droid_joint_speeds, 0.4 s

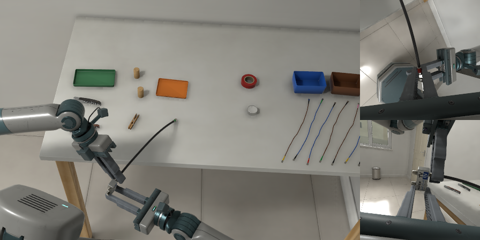R joints 6 56 -45 134 -136 6 -3, 440 -80 100, 50 86 -9, 87 -50 -1, 24. L joints 81 20 -84 108 102 -68 -126, 464 -98 146, -27 -47 -84, -41 -73 54, 12. Torso joints 702. Camera -272 -227 1383, 61 -4 -79, -2 -100 4

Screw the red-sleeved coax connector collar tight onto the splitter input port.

[0.00, 0.00, 0.00, 0.00, 0.00, 0.00, 0.00, 1.00, -0.43, 0.20, 0.28, -0.11, 0.34, 0.22, -0.55, 0.94, 0.000]
